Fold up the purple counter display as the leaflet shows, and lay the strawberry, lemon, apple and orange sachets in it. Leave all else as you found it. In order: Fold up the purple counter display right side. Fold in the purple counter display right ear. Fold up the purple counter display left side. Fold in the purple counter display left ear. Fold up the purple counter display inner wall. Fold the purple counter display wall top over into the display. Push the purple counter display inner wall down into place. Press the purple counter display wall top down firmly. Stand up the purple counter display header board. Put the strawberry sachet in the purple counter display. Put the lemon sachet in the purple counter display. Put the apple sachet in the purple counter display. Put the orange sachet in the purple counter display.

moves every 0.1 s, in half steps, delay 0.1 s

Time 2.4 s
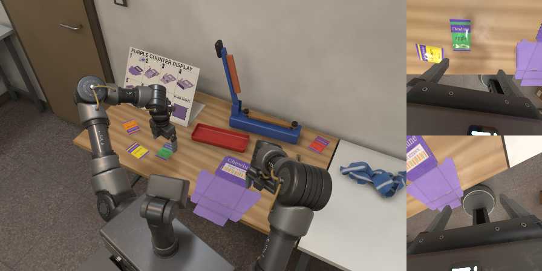C546 R546761425500600500574500433110e552661365 L451779505500600500574500433110e400685479

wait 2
R502500499500504500500
R503500501500508500500
R504500500500514500500
R505500502502520499500
R507500502503526501500
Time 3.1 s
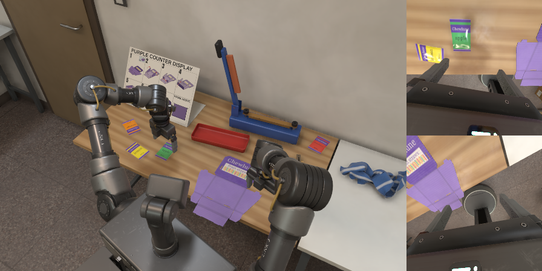C546 R546761426500600500569500427110e553661365 L451779505500600500574500433110e400685479

R509500501503532501500
R511500502501538502500
R514502503501544502500
R514502503501548502500e513504500
R516502503503554501500e514504497
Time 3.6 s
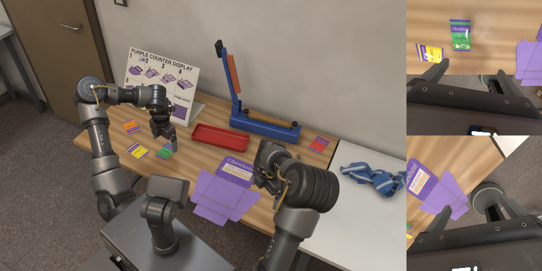C546 R549762426499600501542502409110e557663364 L451779505500600500574500433110e400685479

R518502504503558501500e516506496
R520502503503564503500e522510496
R523502504503568503500
R524504502501574504500
R524504502501578504500
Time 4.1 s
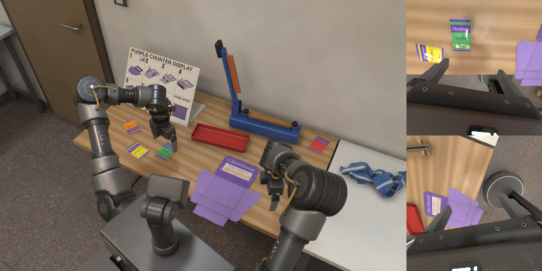C546 R554762427499600504490504401110e562665363 L451779505500600500574500433110e400685479

R526504501501582504500e526512496
R528506500501586504500e526512495
R530506499502588506500e526512495
R532506499500592506500e529516493
R533508498500596506500e532516494
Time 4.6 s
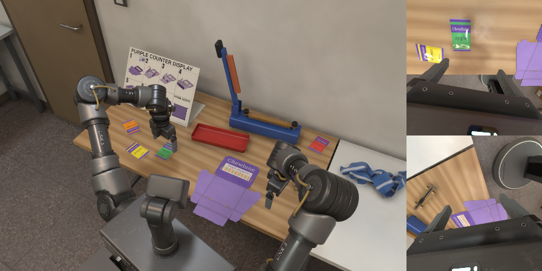C546 R561763427498600506428503431110e569668362 L451779505500600500574500433110e400685479

R533510498500598506500e532518494
R535510496500598506500e531518492
R535510496498600507500e531520492
R538510492498602507500e531520491
R538512492498604507500e531520491
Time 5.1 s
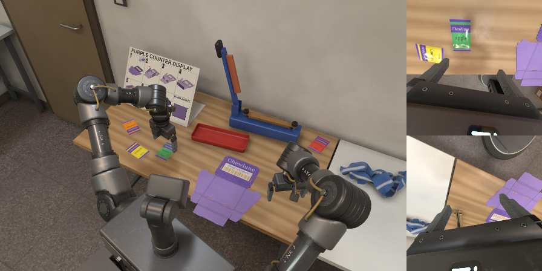C546 R569766427498600507400497505110e576673361 L451779505500600500574500433110e400685479

R539514490498604507500e533522490
R536512488498604507500e531522491
R536514488498604507500e531522491
R536514487498602505500e528522489
R537514486498600505500e528522489
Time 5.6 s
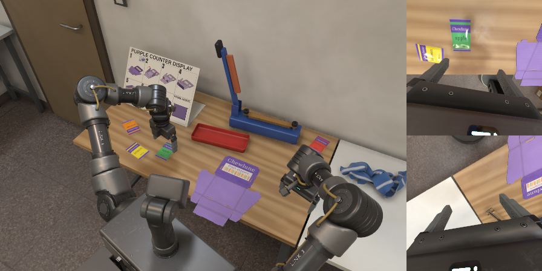C546 R578769424498600507438493578110e584678358 L451779505500600500574500433110e400685479

R537516484498600505500e528522489
R537514484498598505500e525520488
R533516481496594506500e524522489
R532516482498592505500e524522489
R532516482498590505500e524522489
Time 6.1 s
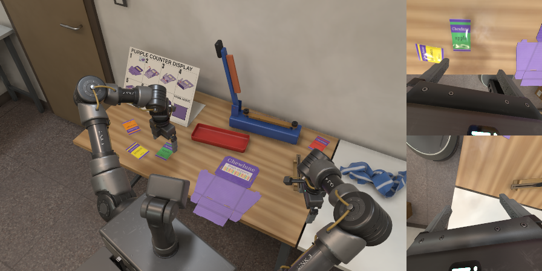C546 R586773420499600506513494599110e590683355 L451779505500600500574500433110e400686478

R531516480497586503500e522520490
R531514480497582503500e520520490
R526514479497578503500e518518491
R525514482497574503500
R523514481496570501500
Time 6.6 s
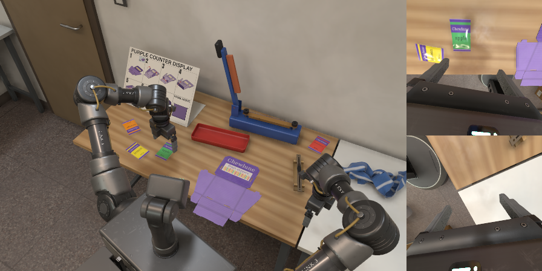C546 R593776416500600504572498569110e595688353 L451779505500600500574500433110e400685479

R522514483496564501500
R522512483496558501500
R520510484496554501500e510510492
R516510485498548501500e508506493
R514508486498542501500
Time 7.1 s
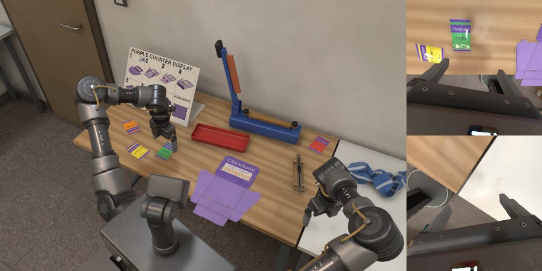C546 R598779412500600501596500528110e598691351 L451779505500600500574500433110e400685479

R510508488498536501500
R509506490497530499500
R508504493497524499500
R506502493500518500500
R503502497500512500500
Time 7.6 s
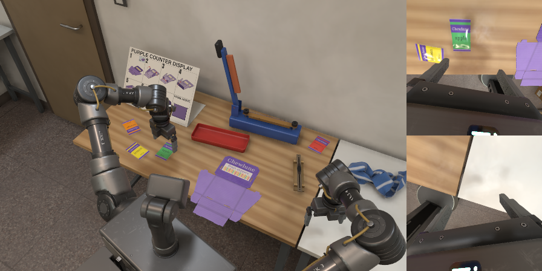C546 R600780410500600500600500504110e600693350 L451779505500600500574500433110e400685479

R501502497500506500500
hold
hold
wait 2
L496498500
L492496501499498498500
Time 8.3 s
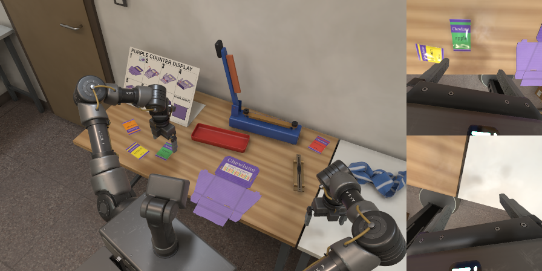C546 R600781409500600500600500502110e600693350 L451779505500600500574500433110e400685479

L486494503500496496500
L481492505500492494500
L476492505500492494500e465504487
L474494504500492494500e463504486
L471492502499490492500e458506484
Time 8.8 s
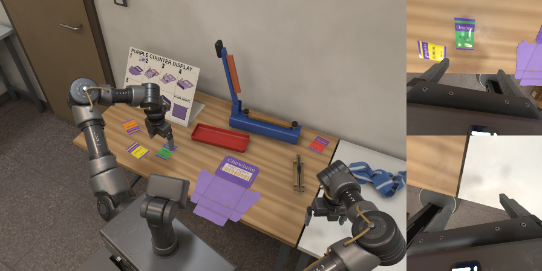C546 R600781409500600500600500502110e600694350 L447778506504600500578497437110e393686476

L468494501498488490500e449512483
L467496502498488488500e442518481
L466498500497488486500e439524480
L467500497494490483500e437530479
L472504493494490483500e435536480
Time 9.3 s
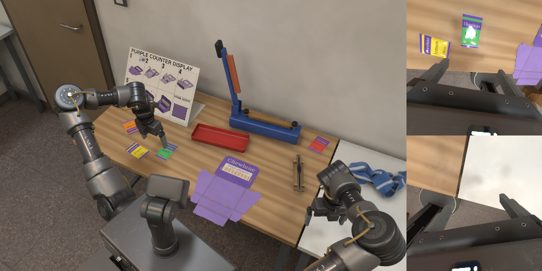C546 R600781409500600500600500502110e600694350 L439777506515599498582487445110e379691472

L475508490493490481500e437544481
L482514487492490479500e438550483
L489518483491492476500e441560484
L499520481489494476500
L509522478488498475500
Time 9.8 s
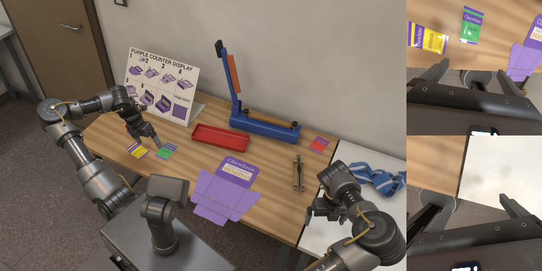C546 R600781409500600500600500502110e600693350 L435780503533594493582468452110e364704468

L521524475488500473500
R502500499 L536526470487502471500e470588501
L547524467487506471500e481590507
L559520465488510473500e493592515
L573514462487516471500e505592524
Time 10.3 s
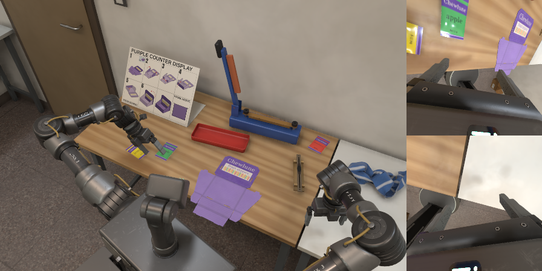C546 R600781409500600500600500502110e600693349 L444786496553583483570445455110e358724468

L584510458489518470500e520586531
L592502455489522472500
L601492451492526473500e546574543
L605486445493530475500e561568548
L606478441495534476500e570552549
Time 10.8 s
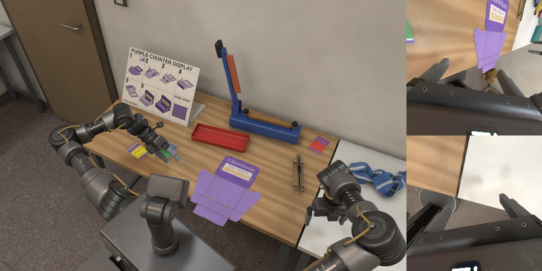C546 R600781409500600500600500502110e600693350 L466786485565567465547428449110e366744477

L604470435498536477500e580542553
L602462431501538480500e587526550
L597458429504540483500e596510551
L591456425508540486500e603492553
L583454424511542489500e605476546
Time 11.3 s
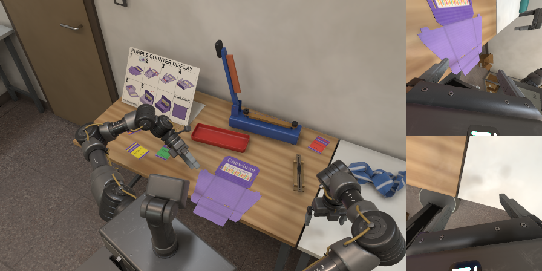C546 R600781409500600500600500502110e600693349 L490778469560558446517424437110e388749490

L572454424514542492500e605458540
L562456425518540496500e604446533
L552458427521540499500e604432527
L543464433523538500500e598424516
L534468438527536503500e593414510
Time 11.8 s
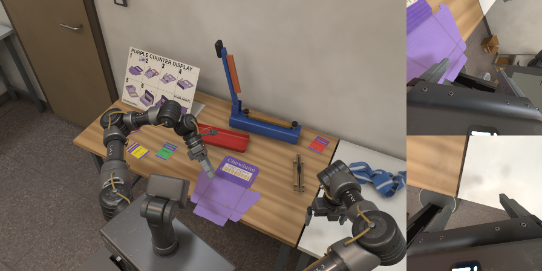C546 R600781409500600500600500502110e600693350 L504768452542566437492434425110e413736498

L526472443529532504500e585404498
L518474451530530506500e579400489
L510480460531528508500e571394480
L506482470531524510500e564396472
L503484480534520511500e558396466
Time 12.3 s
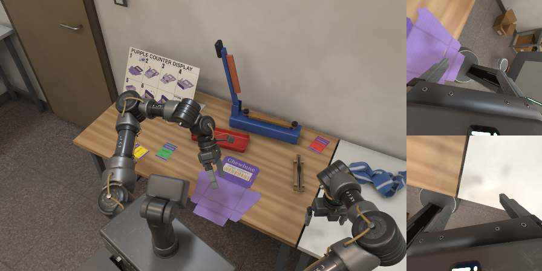C546 R600781409500600500600500502110e600693350 L509762441524582448475453415110e431712495

L499486485534518511500e550396458
L496486491532516511500e543400454
L493488498531514510500e534406449
L493486503531510510500e528416449
L490486508530508510500e523420447
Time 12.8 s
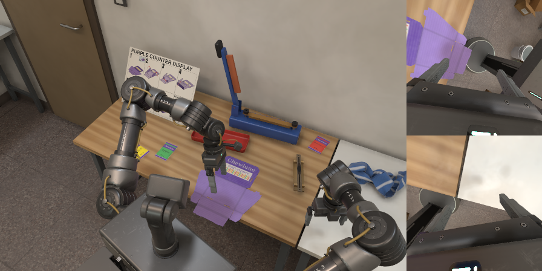C546 R600781409500600500600500502110e600694350 L508759439511594469467474409110e440689484

L491486510527506509500e520428445
L490486512524504508500e514434448
L490486514524502508500e511442451
L490486514522502507500e510450453
L490486514519500506500e507456457
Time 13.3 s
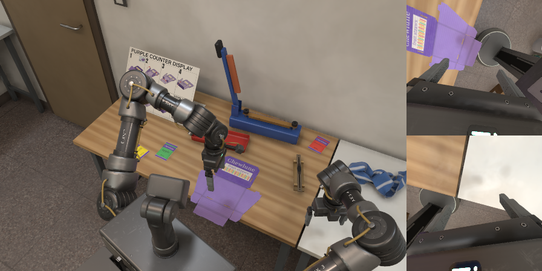C546 R600781409500600500600500502110e600693350 L506756442503599489466491407110e444674472

L492488512517500504500e503464463
L493490511514500503500e503470469
L495492508510500503500e503480475
L496494506507500502500e502484482
L497496503
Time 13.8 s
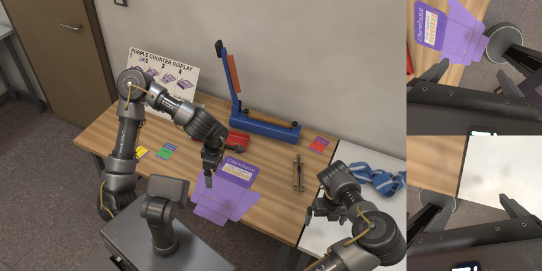C546 R600781409500600500600500502110e600694350 L504753445500600499466499406110e444668465

L499498503503500501500
hold
L500500500
hold
hold
B500500504
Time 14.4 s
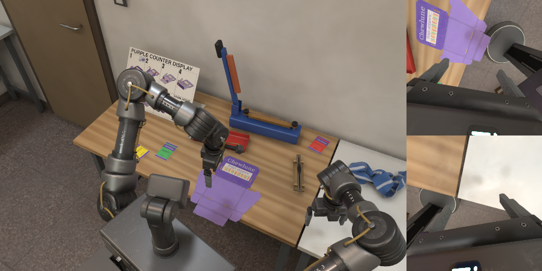C546 R600781409500600500600500502110e600693349 L504753445500600500466500406110e445667464

B498500515
B496500531
R497498503 B494500547
L494500500 B493500560
R495498504 L494500502 B493500568
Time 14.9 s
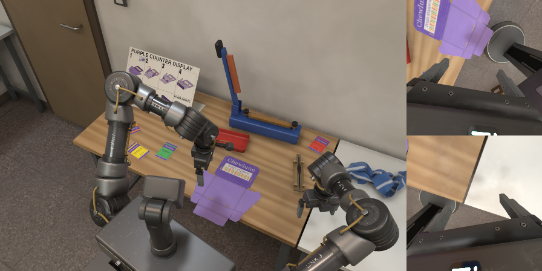C546 R590781424500600500599500514110e597693365 L491753447500600500477500403110e429667460

B492499573
B492499573
B491499571
B493500562
B494500551
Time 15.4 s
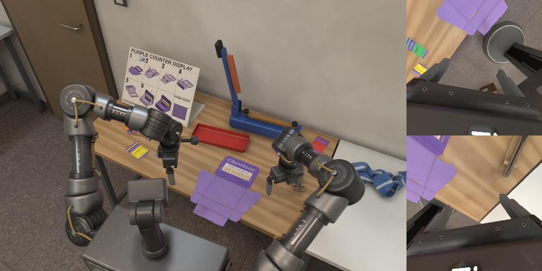C546 R564781450500600500592500538110e586693395 L461753448500600500503500400110e399667445

B496500536
R504502499 B497500521
L504500499
R505500496 L504500499
R504500499
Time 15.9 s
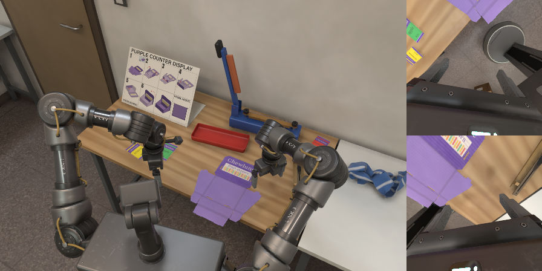C546 R556781456500600500589500545110e582693402 L454753447500600500510500400110e392667439

hold
hold
hold
R499506498500500500460 L521514509499500496460
R501514497500500500460 L544530520495500493460
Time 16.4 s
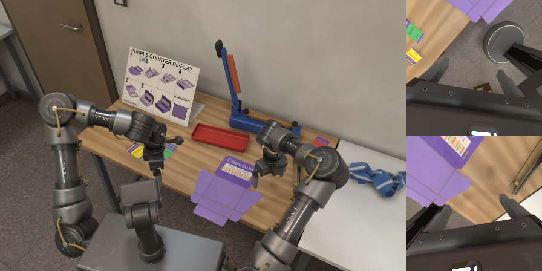C546 R556781456500600500590500545110e582694402 L455754447501600500510500400106e393668440

R502522499500500500460 L568550532495500491460
R503526501500500500460 L581558540495500491460
R502528499500500500460 L587564544496500491460
R501528497500500500460 L589564543496500491460
R500528496500500500460 L589564543496500491460e577552533
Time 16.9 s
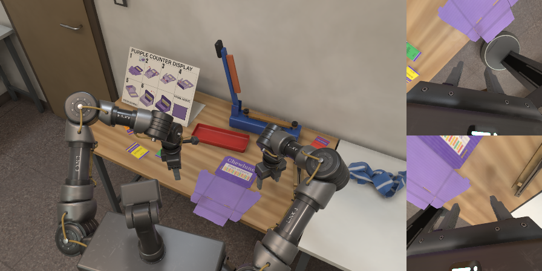C546 R557787456500600500590500545056e584697403 L473767456507600496509495401034e408679450

R501526497500500500460 L589564543496500491466e574554528
R501526497500500500460 L591564543496500491500e574558526
R499528498500500500473 L591564543496498489500e573564524
R499528498 L590564545496498489500e575564519
R500528500 L587566544496500491500
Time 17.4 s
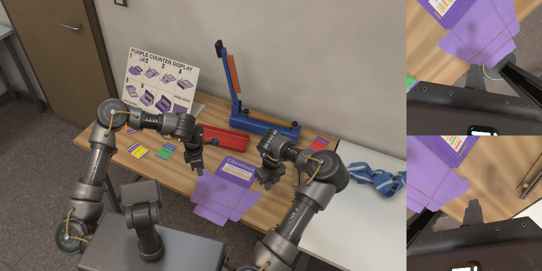C546 R557793455500600500590500545000e585701405 L494782466514599492510490401000e426692456

R500528500 L582572542496500491500
R502528499 L573578535496500491500
R501528497 L554582524496500489500
R499526498500502500500 L531580514496500491500
R499526498 L513572506
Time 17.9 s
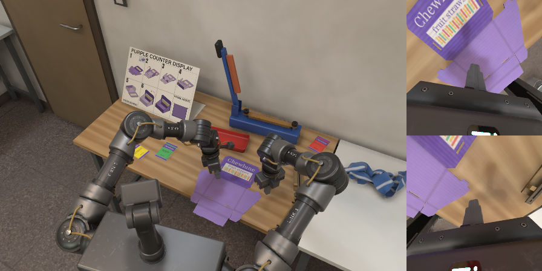C546 R557800455500600500590500544000e585706406 L509801474521597488509486401000e438710459

R498522501 L505560502
R500520500 L502544499499500498500
R500516500 L500532500
hold
R500504500 L498512501
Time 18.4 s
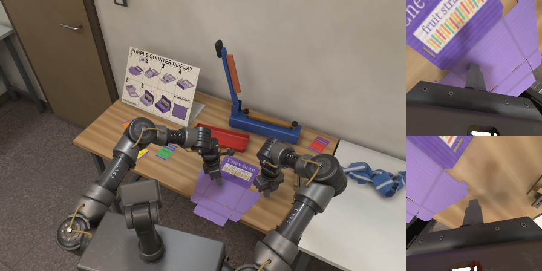C546 R557804455500600500590500544000e586708407 L510809474523596487508485401000e439717461

hold
hold
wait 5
R500520504
R500536506e495518510 L498510501
R500538506
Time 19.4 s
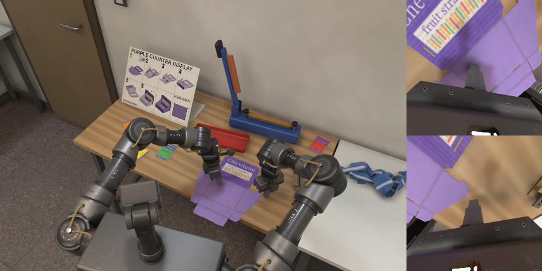C546 R557806455500600500590500544000e585711408 L510809474523596487508485401000e439717461

R497522508
R490510508
R486504508
R488500509
R491494505
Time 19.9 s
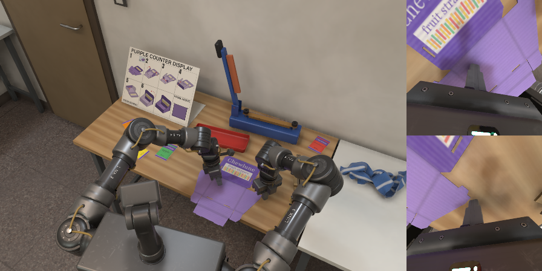C546 R556810456500600500590500544000e584712410 L510809474523597487508485401000e439717461

R496482506
R493472505
R490466508
R486464509
R483464511503500507500
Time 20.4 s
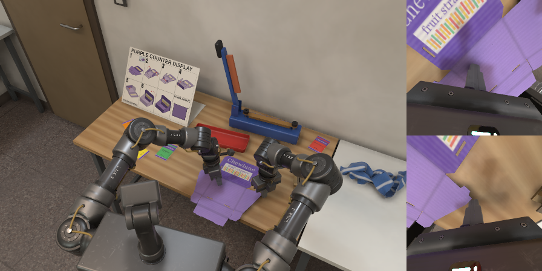C546 R555805457501600500590500544000e583708410 L510809474523597487509485401000e439717461

R481468511507500512500
R477472513511498517500
R476474515512498521500
R472478517514500525500
R468482518514500525500e532508473
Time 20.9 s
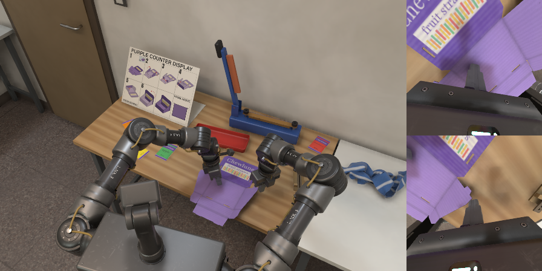C546 R550798459490599506589507544000e588707405 L510809474523597488509485401000e439717461

R463490520514500525500e526514479
R457496523514500525500e522518485
R451506523510500520500
R449508523508500514500
R447516524
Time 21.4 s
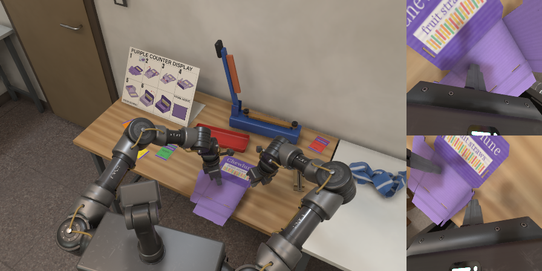C546 R541796464472595516587518545000e592711403 L510809474523597488509485401000e439717461

R450520525
R456526525
R468524516
R497508493
R523490464
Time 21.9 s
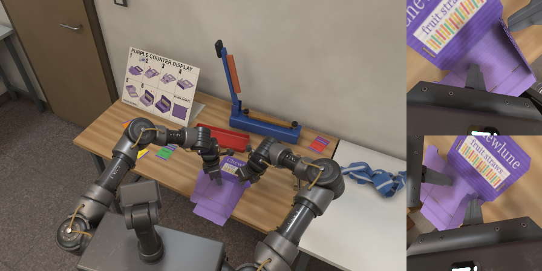C546 R531801468470594517587519545000e587715409 L510809474523597487509485401000e439717461

R535494427e555490443
R523516402e558500440
R494538389e545516455
R467544390e529522474
R447538394e515518490
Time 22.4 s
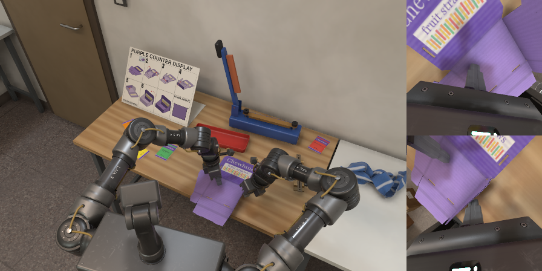C546 R534804449471594517587519545000e598716398 L510809474523597488509485401000e439717461

R443524404e500512504
R440508443e481500524
R440496488e465490539
R448490522
R460490534
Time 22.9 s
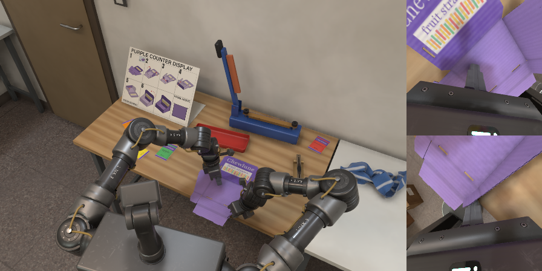C546 R521807434470594517587519545000e593716403 L510809474523597488509485401000e439717461

R476488543
R489490549
R505492552
R516498549
R526502541
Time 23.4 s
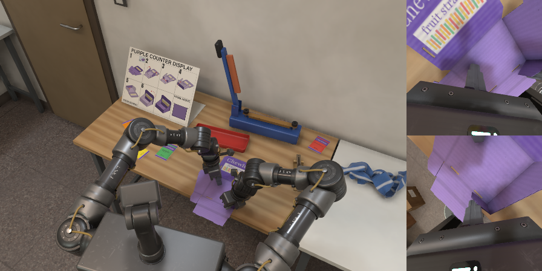C546 R517804444470594516587519545000e588715407 L510809474523597487509485401000e439717461

R526504535
R510494539e493492505
R491486544e477486517
R485486533
hold
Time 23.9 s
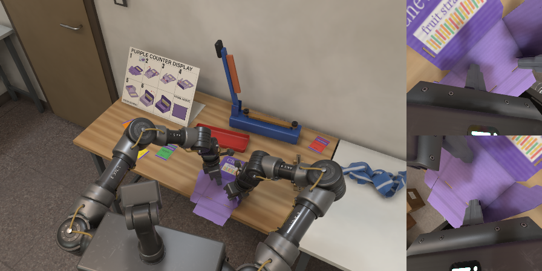C546 R519803454470594517587520545000e586714409 L510809474523597488509485401000e439717461

hold
hold
R501500502
hold
hold
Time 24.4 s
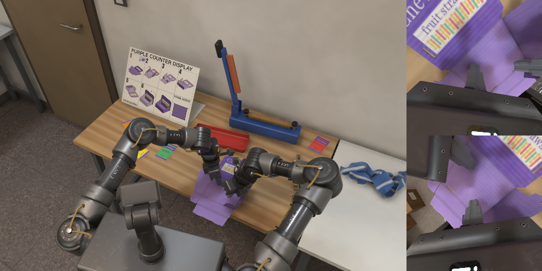C546 R518802455470594517587519545000e586714409 L510809474523597487509485401000e439717461

hold
R504484500495512493540 L496488501502500506500e507480491
R506466500491522486540 L486466509506500511500e511458483
R506442500487530482540 L464450529508500514500
R507432497484532480540 L441450548508498514500
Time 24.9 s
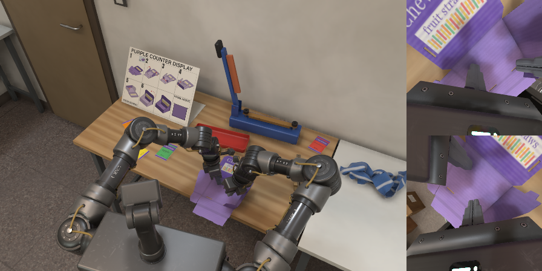C546 R520799455477596515592516537015e581708411 L509806475519598490509488401000e440711458

R517428504486532480540 L423470563508498514500
R530436512486532480540 L419488569508500514500
R549456522486532480539 L420502566508500514500e476500511
R562480528484532480500 L431506560509500514500e481510511
R564510527484532480500 L443516547509500514500e492522512
